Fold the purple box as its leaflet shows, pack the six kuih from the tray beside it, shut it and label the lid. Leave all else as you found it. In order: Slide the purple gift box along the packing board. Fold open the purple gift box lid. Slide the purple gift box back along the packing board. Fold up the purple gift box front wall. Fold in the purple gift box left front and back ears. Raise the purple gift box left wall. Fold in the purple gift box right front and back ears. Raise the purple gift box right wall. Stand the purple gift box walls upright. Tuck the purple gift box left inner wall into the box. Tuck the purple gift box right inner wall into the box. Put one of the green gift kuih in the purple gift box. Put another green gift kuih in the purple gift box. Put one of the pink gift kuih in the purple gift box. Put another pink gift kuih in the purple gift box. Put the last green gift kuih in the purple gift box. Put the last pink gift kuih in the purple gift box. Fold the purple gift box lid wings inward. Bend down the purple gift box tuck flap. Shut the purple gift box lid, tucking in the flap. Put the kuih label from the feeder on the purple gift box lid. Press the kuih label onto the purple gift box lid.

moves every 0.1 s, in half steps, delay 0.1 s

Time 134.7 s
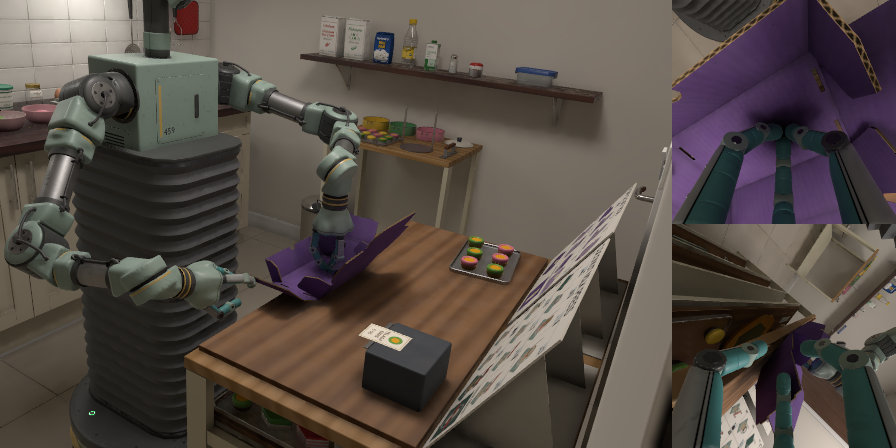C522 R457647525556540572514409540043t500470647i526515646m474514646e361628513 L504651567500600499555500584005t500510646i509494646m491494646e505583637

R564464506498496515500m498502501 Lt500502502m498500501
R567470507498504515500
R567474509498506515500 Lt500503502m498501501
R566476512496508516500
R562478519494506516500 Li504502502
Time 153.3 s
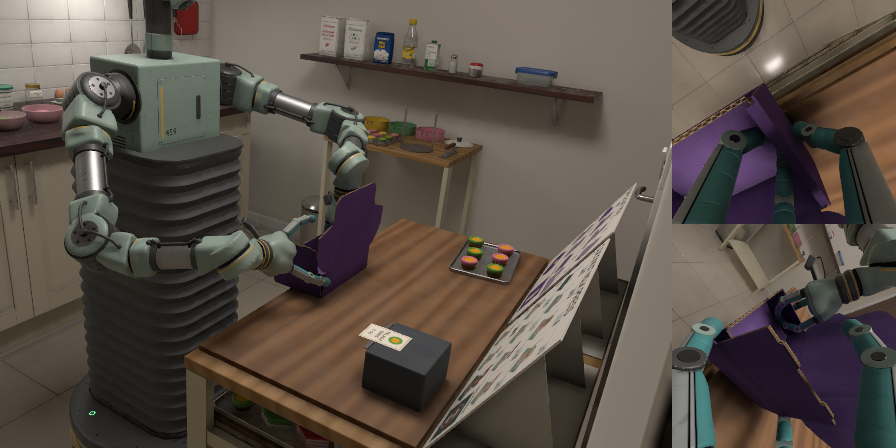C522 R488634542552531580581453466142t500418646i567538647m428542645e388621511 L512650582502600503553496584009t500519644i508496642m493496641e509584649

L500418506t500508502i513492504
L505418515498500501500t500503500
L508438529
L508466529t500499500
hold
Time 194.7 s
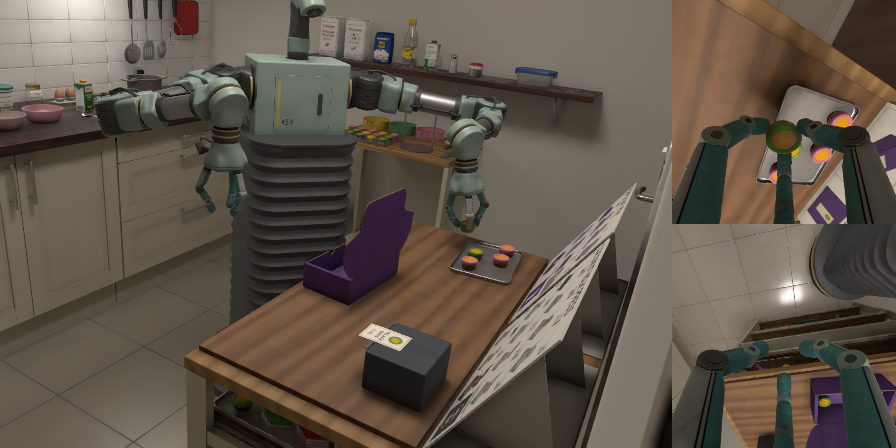C522 R443616560500600500595500532041t500471647i525514647m475515647e378574583 L591636613518598497591485540035t500525646i523487645m478488646e614574674

L372482454
L372482454
L372482454
L371482451
L372482449
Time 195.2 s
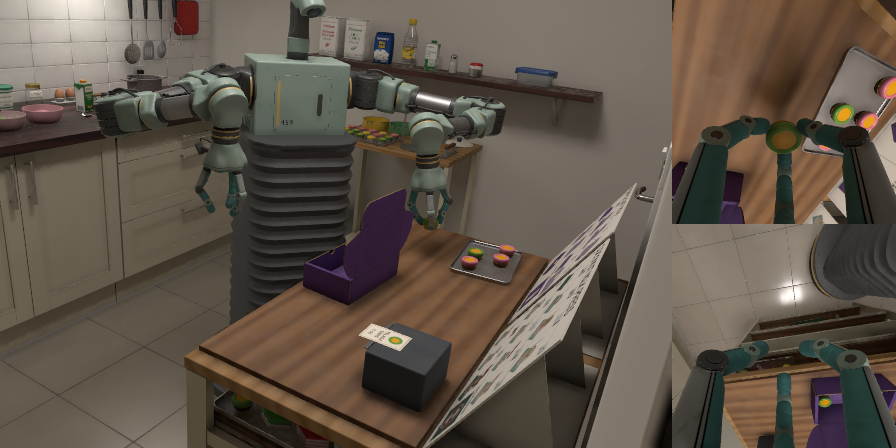C522 R443616560500600500595500532041t500471647i525514647m475515647e378574583 L563632603518598497590484540035t500525646i523487645m478488646e603570649

L377480443
L380478438e410488395
L391480426i497503500m504505498e405490401
L400482415e403496412
L425488398e405502423
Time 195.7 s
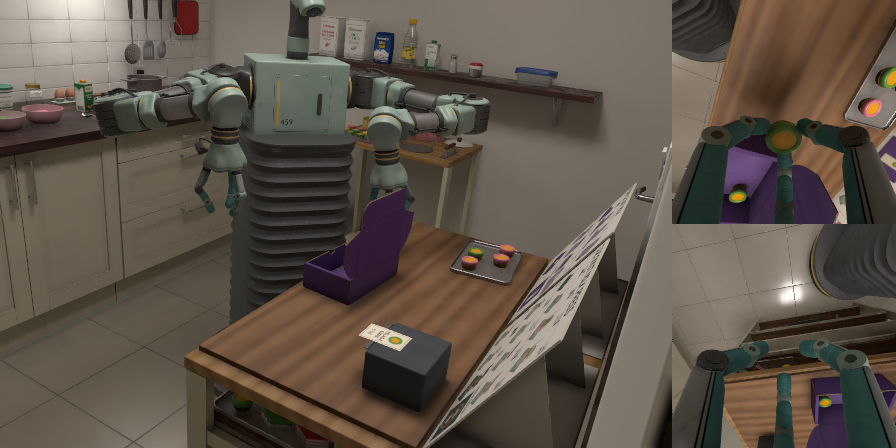C522 R442616559500600500595500532041t500471647i525514647m475515647e378573583 L539629591518598498590484540035t500525646i523487645m478488646e588566630

Re504502498 L447494386e409516435
L481502378e422532451
L507510384
L520508421
L516506462
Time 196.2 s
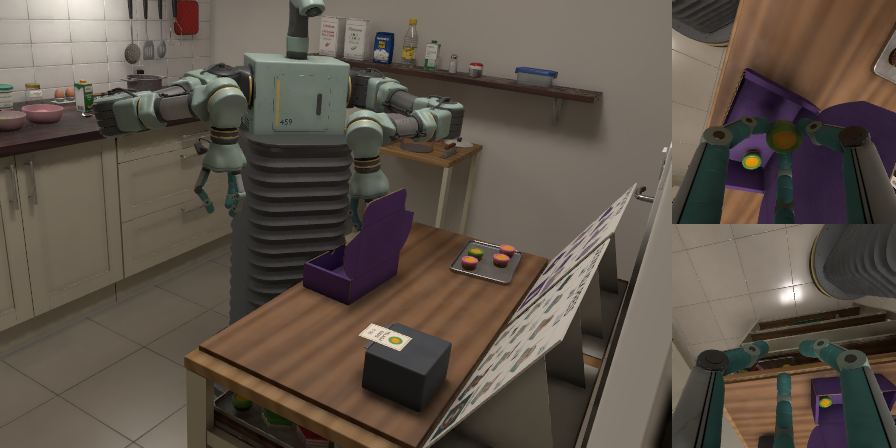C522 R442616559500600500595500531041t500471647i525514647m475515647e378573583 L528628566518598498590484540035t500525646i523487646m477488646e569568617

hold
hold
hold
hold
hold
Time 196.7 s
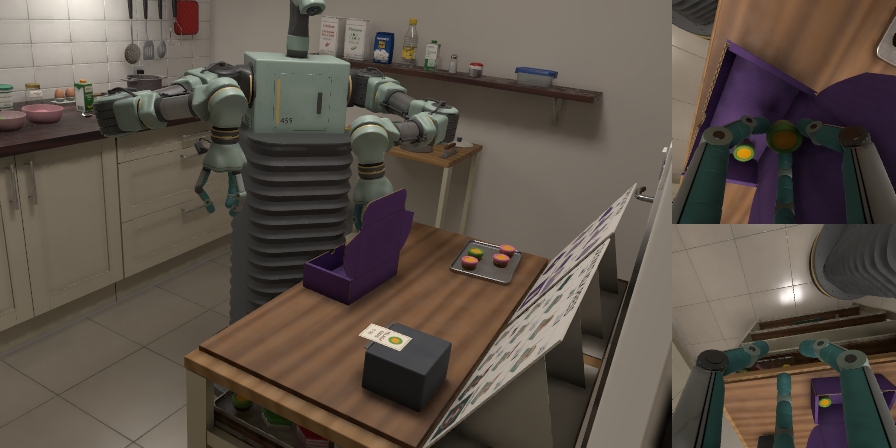C522 R442616560500600500595500532041t500471647i525514647m475515647e378573584 L530629561518598497590484540035t500525646i523487646m477489646e566570615

L503498502
L504500505
hold
Li497504498
hold
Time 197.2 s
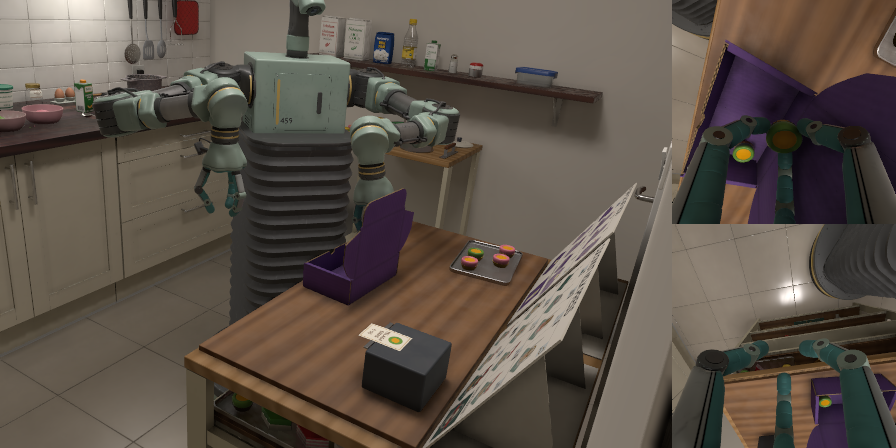C522 R442616560500600500595500532041t500471647i525514647m475515647e378573584 L530630561518598497591484540035t500525646i523487646m477489646e567571616

hold
L502530501
L500564500500498500500
L499592502
L499592502
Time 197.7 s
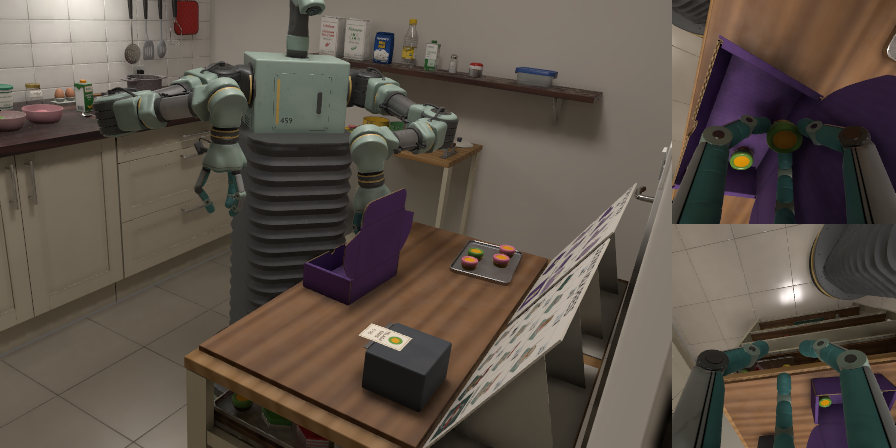C522 R442616560500600500595500532041t500471647i525514647m475515647e378573584 L530639561518598498590484540035t500526646i523488646m478489646e566577616

L501572503
L502548504t500496499i498502499m503503499
L502522504t500497499i499501499m502502499
hold
hold
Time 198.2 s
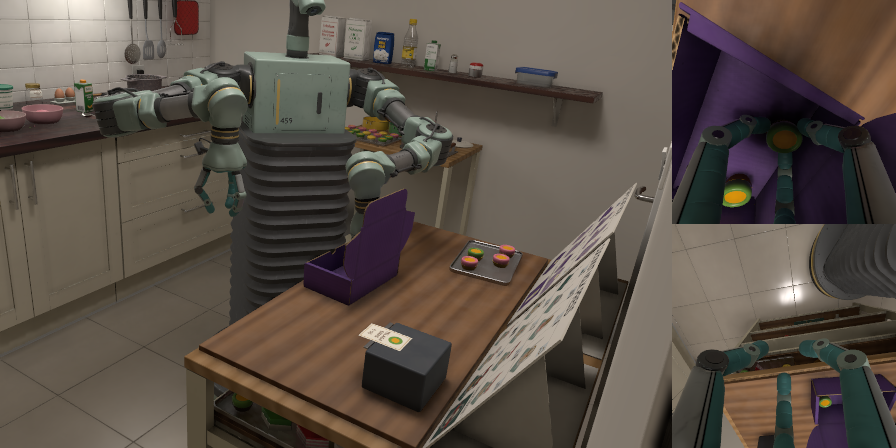C522 R442616560500600500595500532041t500471647i525514647m475515647e378573583 L530649561518598498590484540036t500526646i524487646m477488646e564584617

hold
L501496503i497502499m503503499
Lt500496498m504504498
Lt500495498i496503498
L501494503t500494499i495504499m505505498
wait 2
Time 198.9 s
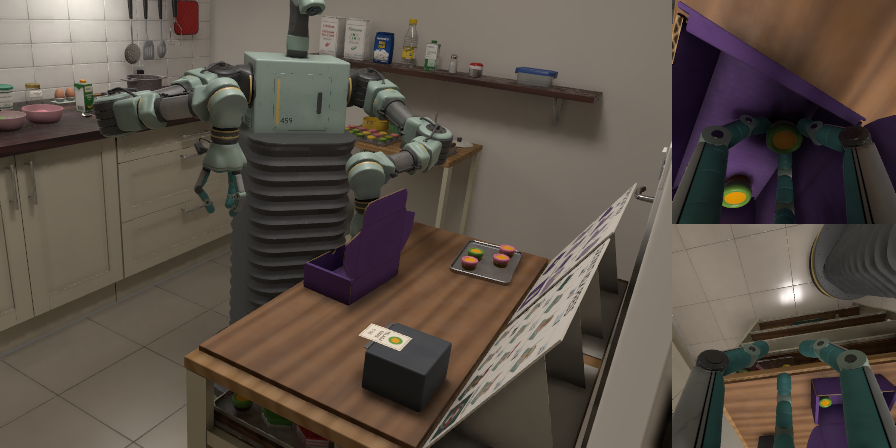C522 R442616560500600500595500532041t500471647i525514647m475515647e378573584 L530649561518598498590484540035t500525646i523488645m477488646e564584617

hold
hold
Lt500497499i498502499m503502499
Lt500501500i501500500m500499500
Lt500502500i501499500m499499500
Lt500503500i502499500m497499500
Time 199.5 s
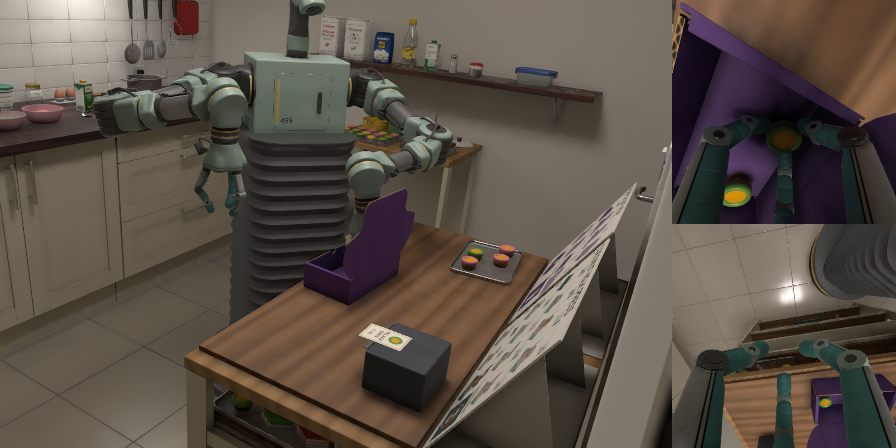C522 R442616560500600500595500532041t500471647i525514647m475515647e378573584 L530649561518598498590484540036t500526646i524488646m477488646e564584617

Lt500503500i503498500m496499500
Lt500503500i503498500m496498500
L501498503
hold
Lt500501500
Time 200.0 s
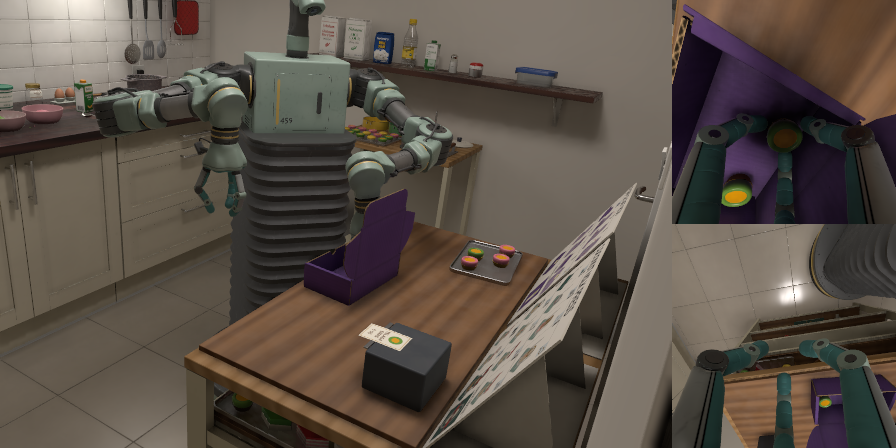C522 R442616560500600500595500532041t500471647i525514647m475515647e378573584 L530649561518598498590484540046t500531647i527485646m473485646e564584617

Lm499500500
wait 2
L501488503
L501470503
L501444503
L502416504
L497400522m501500500
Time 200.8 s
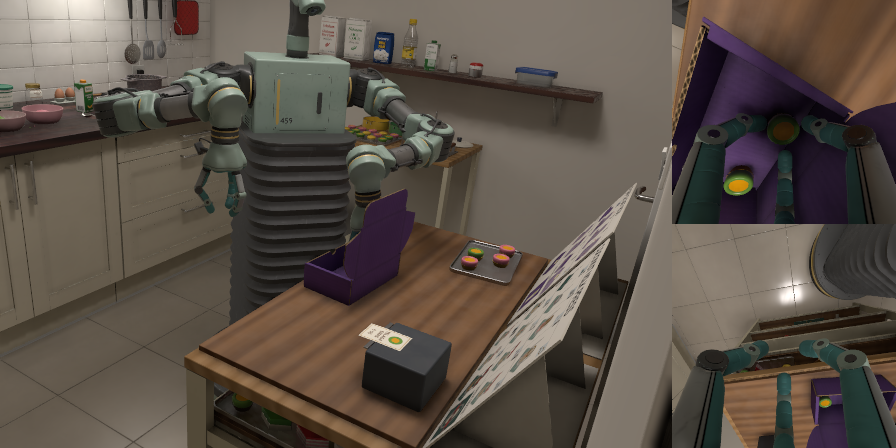C522 R442616559500600500595500532041t500471647i525514647m475515647e378573584 L530642561518598498590484540047t500531647i527485646m472486646e565579616

L486400556t500501500m500499500
L488424596i500499500
L507456628498500499500e574462543
L541486639498500499500i501499500e592482560
Re504506498 L577506635497502498500e606502582
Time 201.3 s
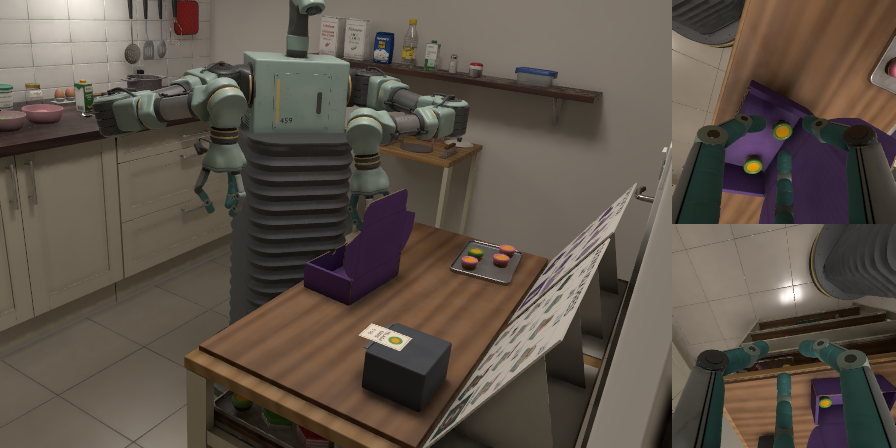C522 R442616560500600500595500532041t500471647i525514647m475515647e378573584 L529627577519598496590484540048t500532647i527484646m472485646e573567619

L608516615497502498500m500499500e610516597
L628516592497502498500
L642516568497500498500
L650516549497500498500
L656510534495500497500
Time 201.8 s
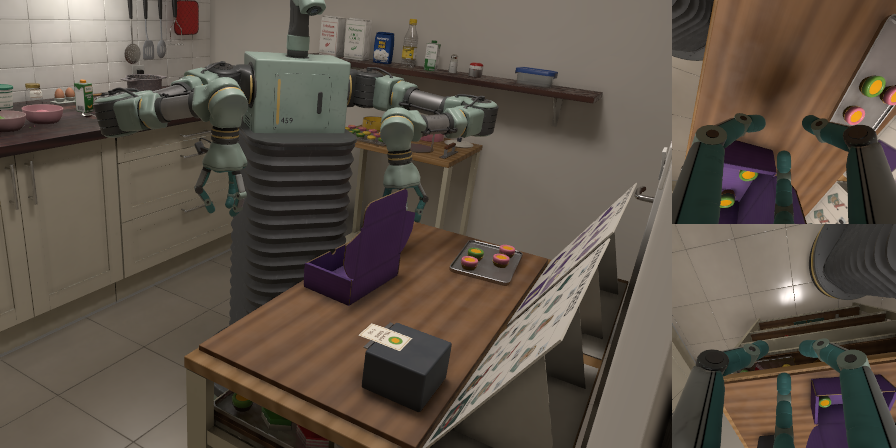C522 R443616560500600500595500532041t500471647i525514647m475515647e378573584 L558631598520598492590485540048t500532647i528484646m472484646e601570646

L658506528493502495500
L657506525493502495500
L657506525493502495500
L657506525
L657504525
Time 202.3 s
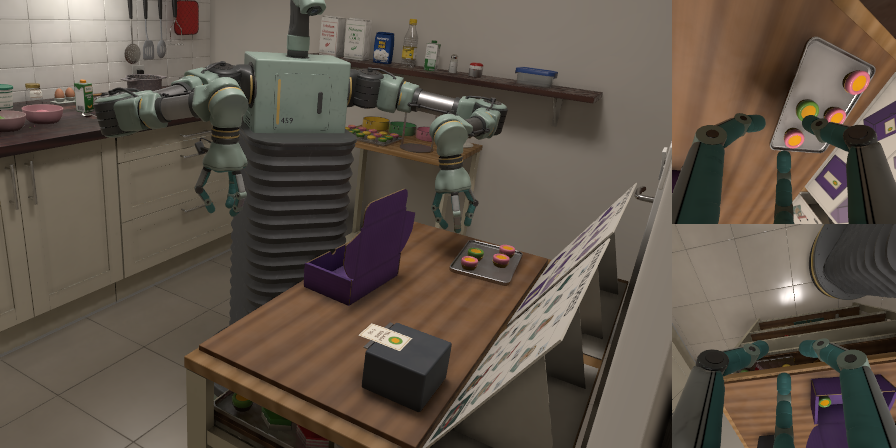C522 R443616560500600500595500532041t500471647i525514647m475515647e378573584 L589633603522597488590484540048t500532647i528484646m472484646e612573668

L656506524
L656508524
L626508521
L576504513
L525500505
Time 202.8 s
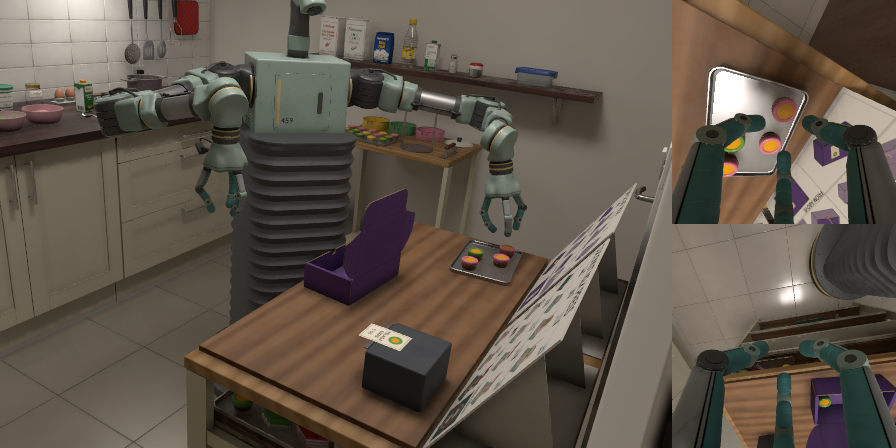C522 R443616560500600500595500532041t500471647i525514647m475515647e378573583 L623635608522597488590484540048t500532647i528484646m472484646e616574685

hold
hold
L496496502498500499500
hold
hold
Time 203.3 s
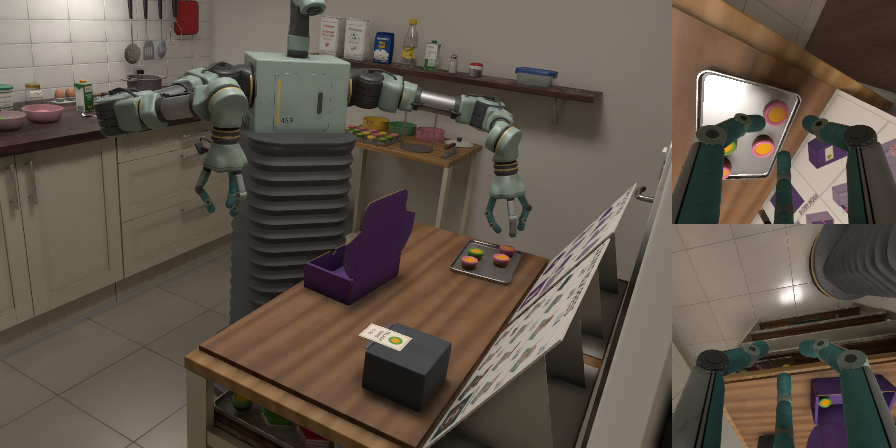C522 R443616560500600500595500532041t500471647i525514647m475515647e378573583 L623635608523597487590484540048t500532647i528484646m472484646e616575686

hold
hold
L497498501
L494498498
hold
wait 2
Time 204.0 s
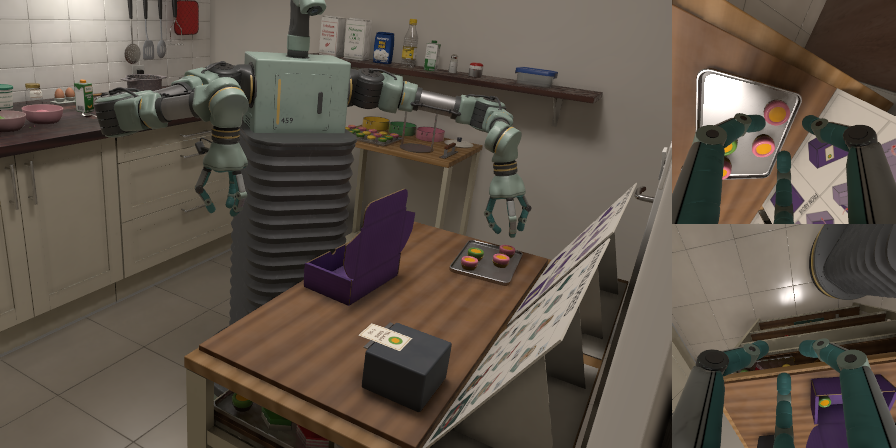C522 R443616560500600500595500532041t500471647i525514647m475515647e378573583 L623635607523597487590484540048t500532647i528484646m472484646e616575685

L497514501t500505500i504498500m496498500
L496532499
L496554499
L496560499t500501500i501499500
L497554501
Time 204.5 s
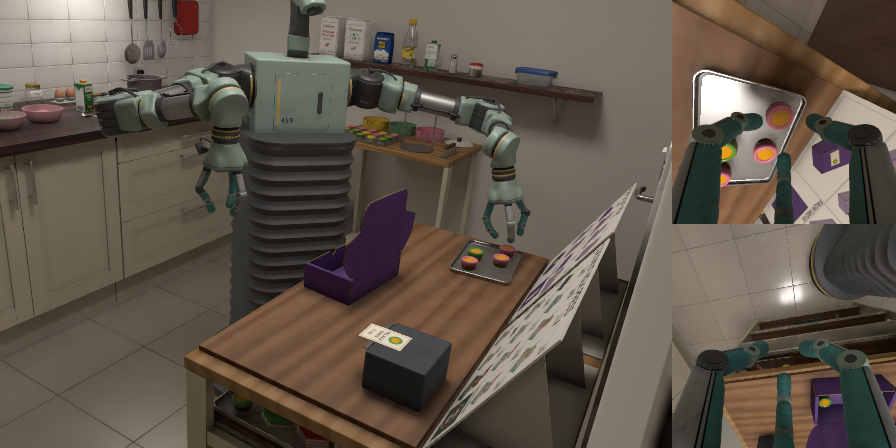C522 R443616560500600500595500532041t500471647i525514647m475515647e378573583 L622640607523597487590484540057t500537647i532482646m469482646e615577685

L496542502
L498524503
hold
hold
hold
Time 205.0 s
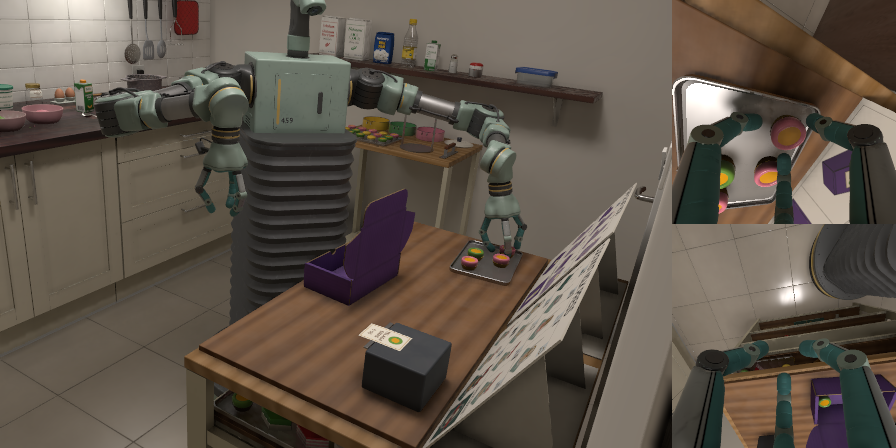C522 R443616560500600500595500532041t500471647i525514647m475515647e378573583 L622649607523597487590484540057t500537647i531482646m468482646e615580684

hold
Lt500492500i494504501m506504501
Lt500488500i491506501m510505501
Lt500488500i490506500m510506500
Lt500489500i490506500m511506500
Lt500498499i496502498m504503498
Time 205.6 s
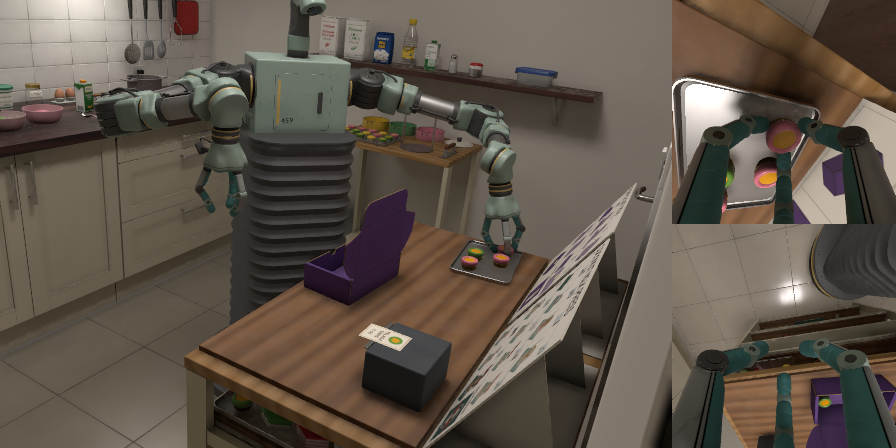C522 R443616560500600500595500532041t500471647i525514647m475515647e378573583 L622649607523597487590484540038t500526648i523487648m476486648e615580684

Lt500495497i492504496m508505496
Lm508505495
hold
hold
Li494503497
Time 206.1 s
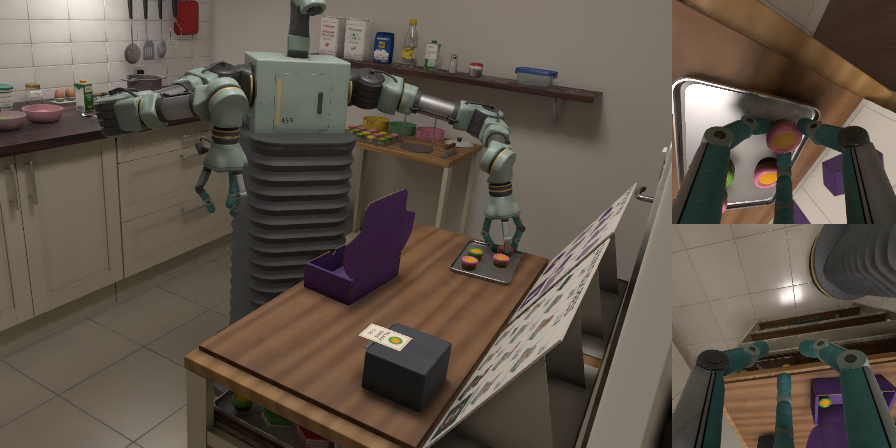C522 R443616560500600500595500532041t500471647i525514647m475515647e378573583 L622649607523597487590484540036t500526646i522487646m477487646e615580684

hold
hold
L499490502
L499482502
L497462501
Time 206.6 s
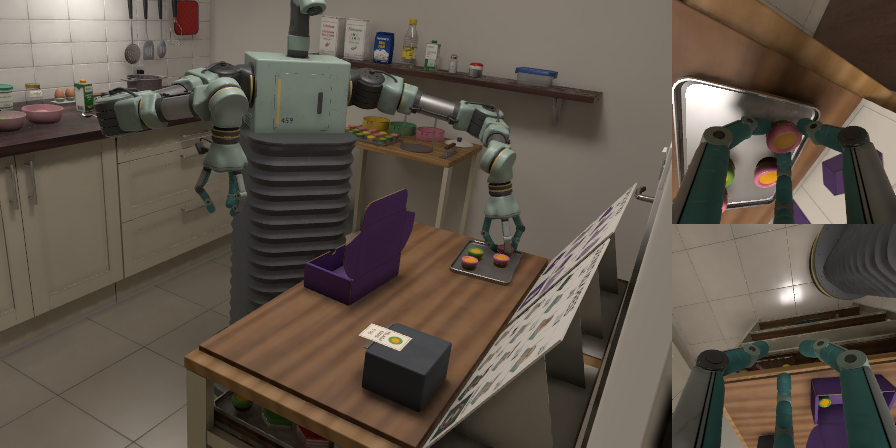C522 R443616560500600500595500532041t500471647i525514647m475515647e378573583 L622648607523597487590484540035t500525646i522488645m478487646e615580684

L493438500
L468426497
L428436492
L388458487t500495498m506503498
L367476482
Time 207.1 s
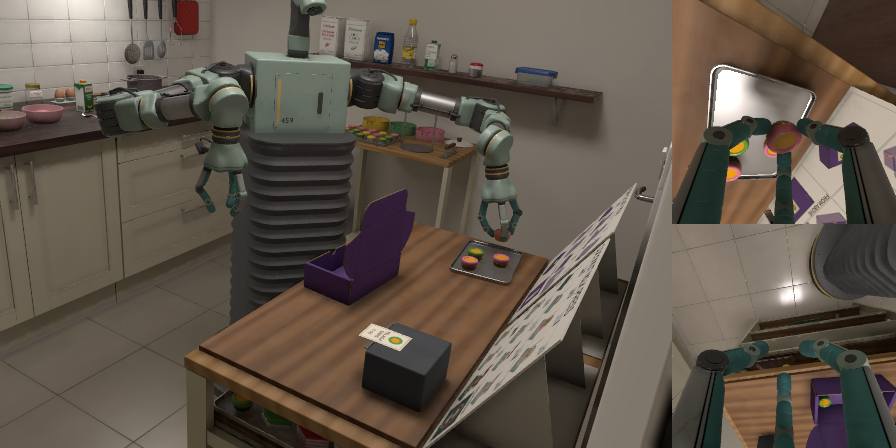C522 R443616560500600500595500532041t500471647i525514647m475515647e378573583 L615637606523596487590484540035t500525646i522488645m478487646e615576684

L361484480
L363486481
L361486483i495504498
L360486485
L360484485
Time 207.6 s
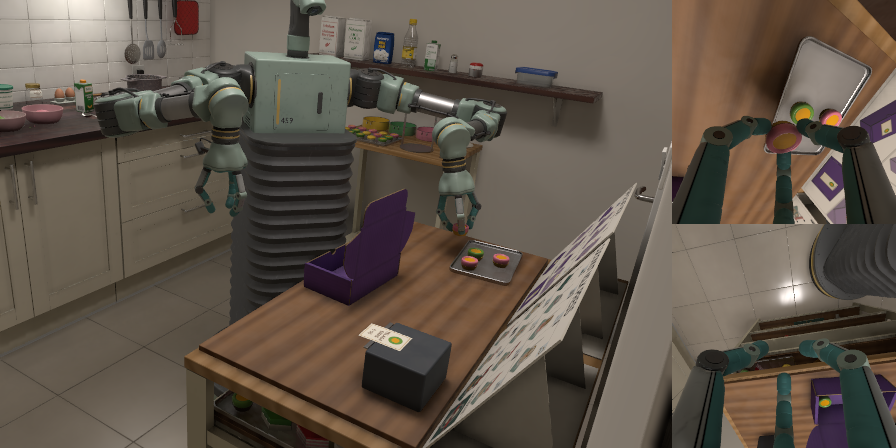C522 R443616560500600500595500532041t500471647i525514647m475515647e378573583 L582634602523596487590484539034t500525646i522488645m478487646e611575666

L361484483t500498499i497502500m503503499
L361484480
L362484479t500497499
L365484471m503502499
L371480458e410482388
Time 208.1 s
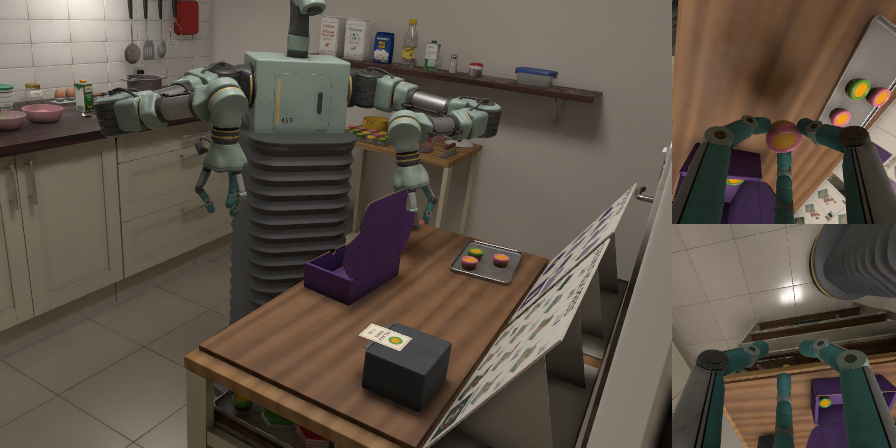C522 R443616560500600500595500532041t500471647i525514647m475515647e378573583 L552631597523596487590484539035t500526646i523488646m478487646e598570642

L379480439
L389480422
L401488408
L413490397
L427492387t500496499i495503498m504503499e398518433
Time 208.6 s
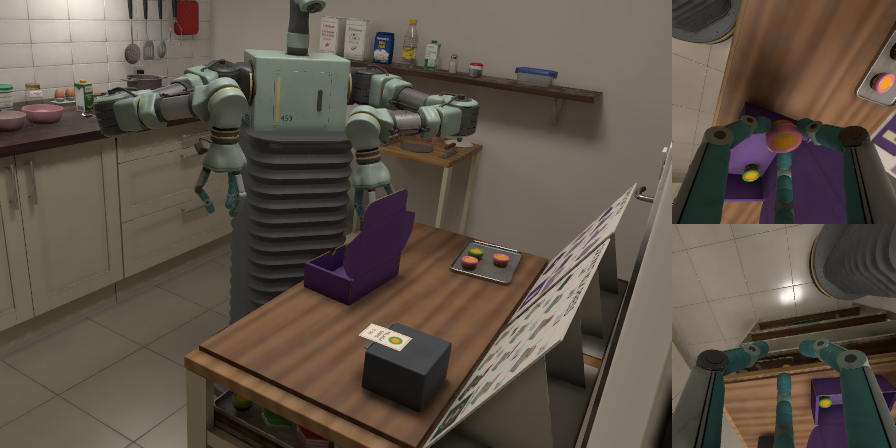C522 R442616559500600500595500532041t500471647i525514647m475515647e378573584 L528628580523597488590483540035t500525646i523488647m477487646e576566621

L440494382m505503498e399526443
L464500376t500495498i494504497m506504498e405538455
L495502373
L515506396
L519508440i494503498
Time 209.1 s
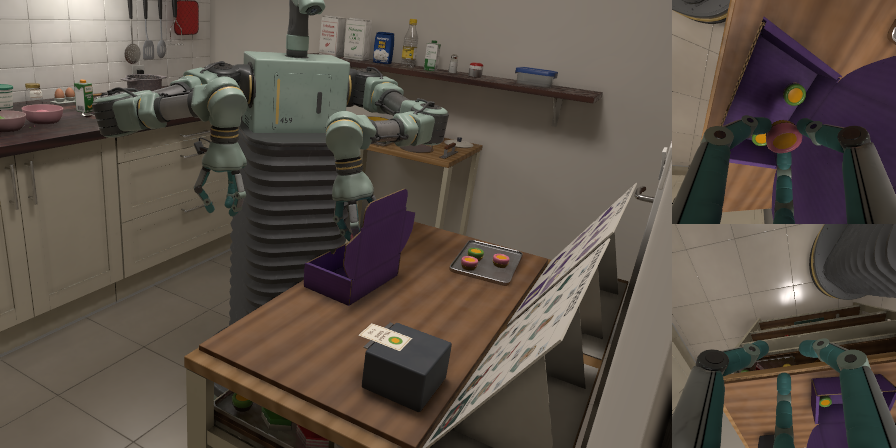C522 R442616559500600500595500531041t500471647i525514647m475515647e378573583 L520628555523597488590484540035t500525646i522488646m478487646e559571612

hold
hold
Lt500497499i497502499m503502499
hold
hold
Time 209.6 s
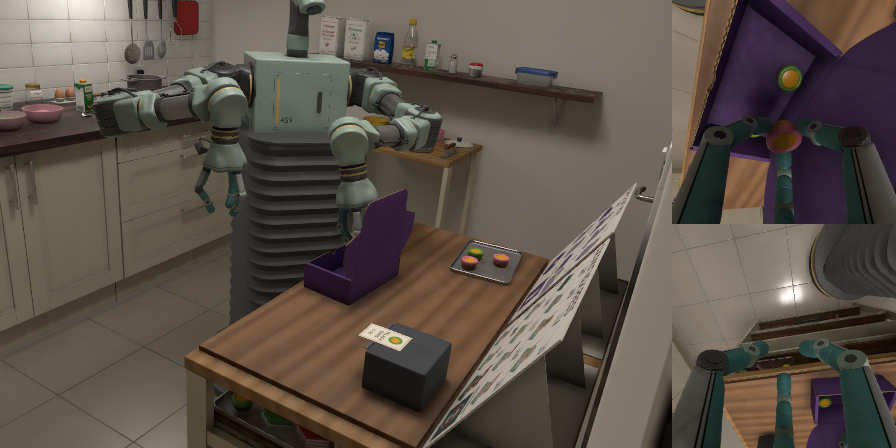C522 R442616560500600500595500532041t500471647i525514647m475515647e378573584 L522629550523597487590484540035t500525646i522488646m477487646e555573611

hold
L507498505
hold
hold
hold
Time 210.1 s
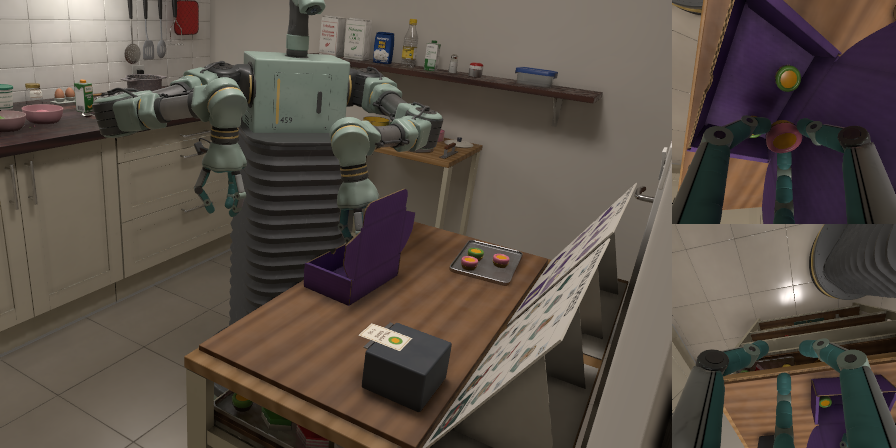C522 R442616559500600500595500532041t500471647i525514647m475515647e378573584 L522629550523597487590484540035t500525646i522488646m477487646e556573611

hold
L502530501
L504564501500502500500
L503594502
L503592502
L501572503
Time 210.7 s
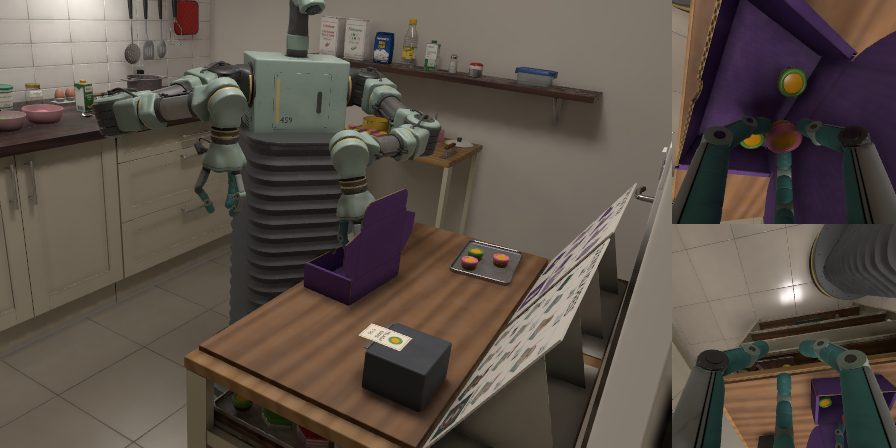C522 R442616560500600500595500532041t500471647i525514647m475515647e378573584 L523640550523597487591484539035t500525646i523488646m477487646e554582612

L502546504
L502522504
hold
hold
L501496503
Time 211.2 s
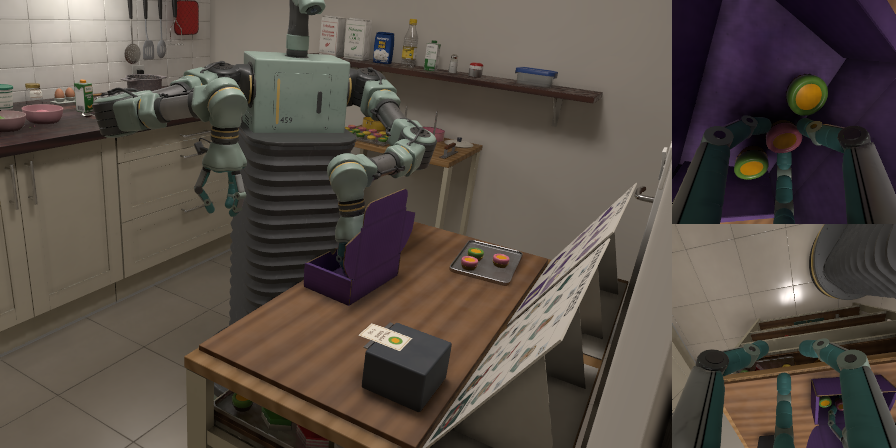C522 R442616560500600500595500532041t500471647i525514647m475515647e378573584 L523649550523597487591484539035t500525646i523488646m477487646e553587613

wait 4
L499494504
hold
hold
hold
Lt500498500i497501499m503502499
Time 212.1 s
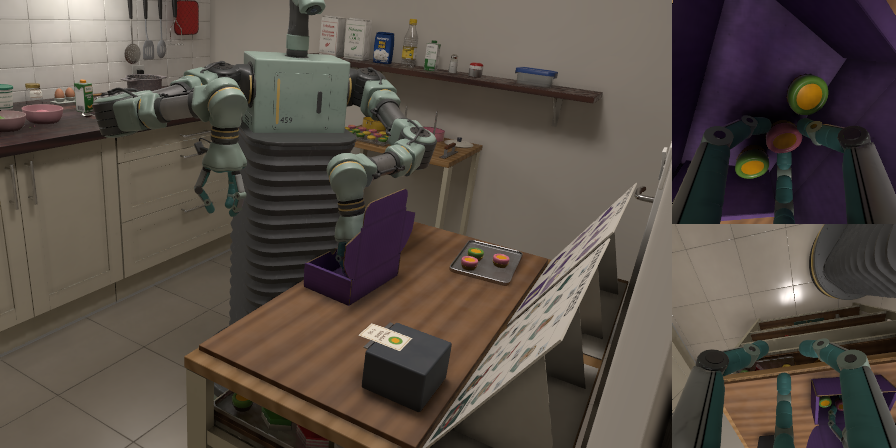C522 R442616560500600500595500532041t500471647i525514647m475515647e378573584 L523649550523597487591484539035t500525646i523488646m477487646e553586613

Lt500499500i499501500m501501500
Lt500501500i501500500m499500500
Lt500502500i502499500m498499500
Lt500503500i503498500m497498500
Lt500503500i503498500m497498500
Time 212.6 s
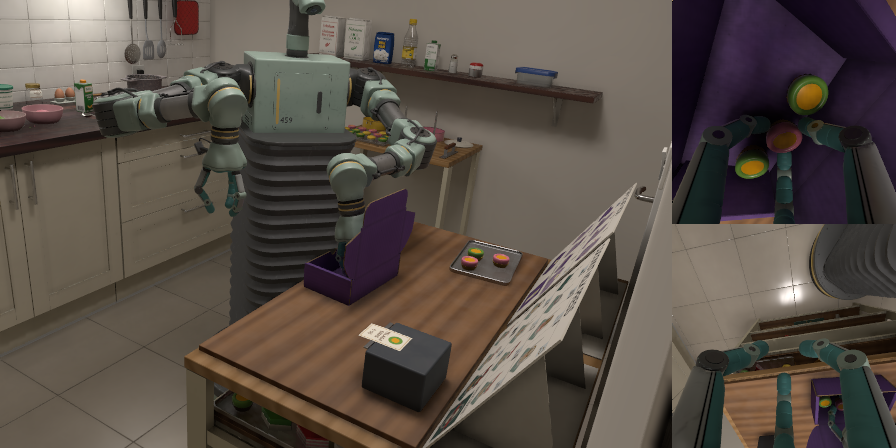C522 R442616560500600500595500532041t500471647i525514647m475515647e378573584 L523649550523597487591484539039t500527646i524487646m476486647e553586613

Li503498500
Lt500502500m498499500
Lt500502500i501499500
Li501499500m499499500
hold
Lt500501500
L501494503
L501480503
L501458503
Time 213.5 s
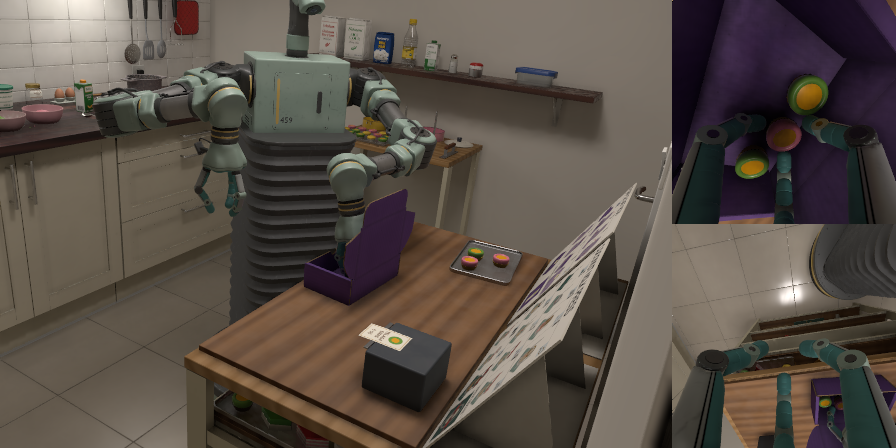C522 R442616560500600500595500532041t500471647i525514647m475515647e378573584 L523649550523597487591484539048t500532646i528484646m472484647e553586613

L502424504
L500400510
L491396545
L485414586
L503448623501492503500
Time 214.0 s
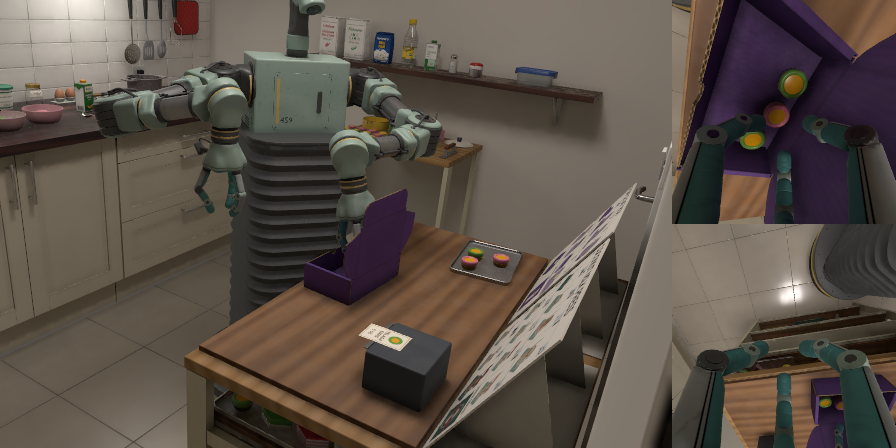C522 R442616559500600500595500532041t500471647i525514647m475515647e378573584 L522632553523596487591484539048t500532646i528484646m472484647e559573613

L532476641501480506500
L565496646500468510500
L586502641501462513500
L605508627503458514500e624498595
L620514611503456514500e620512608
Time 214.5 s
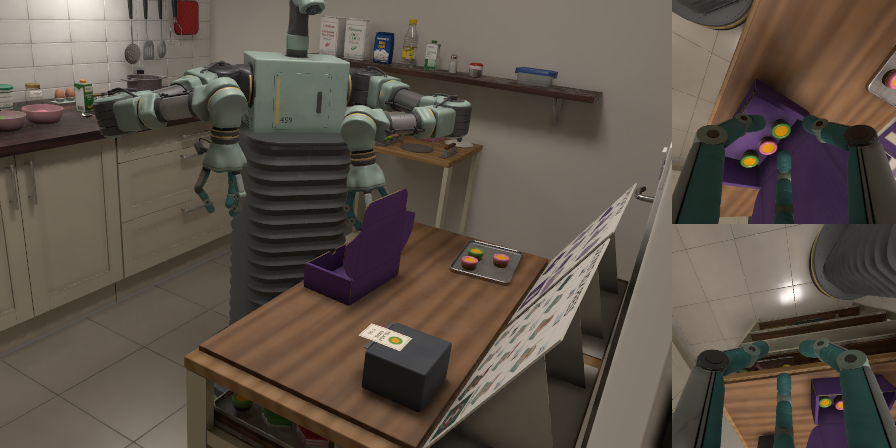C522 R442616560500600500595500532041t500471647i525514647m475515647e378573583 L529627579520597489585489552048t500532646i528484646m472484647e578566622

L637518584503456514500e615528622
L650516554500456514500
L658514523500458514500
L663512502500458514500
L664508491501458513500
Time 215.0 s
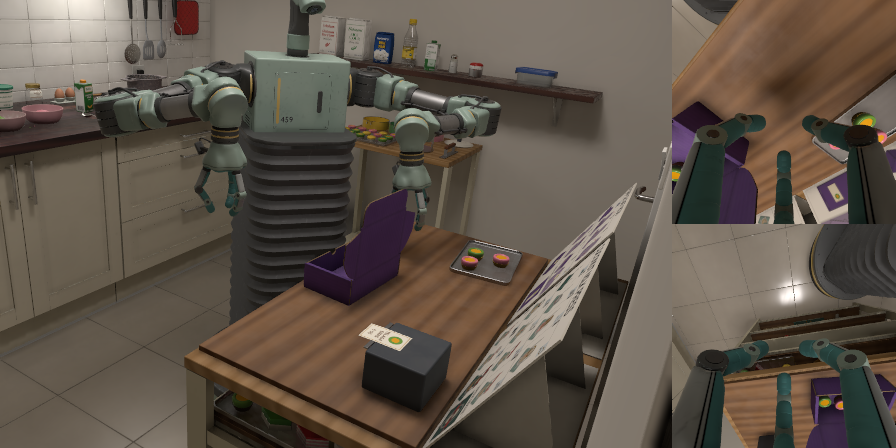C522 R443616560500600500595500532041t500471647i525514647m475515647e378573584 L562631596511599495562497578048t500532646i528484646m472484647e605571652

L663506488499460512500
L662506490499470509500
L662506490498482503500
L659512490
L649514490
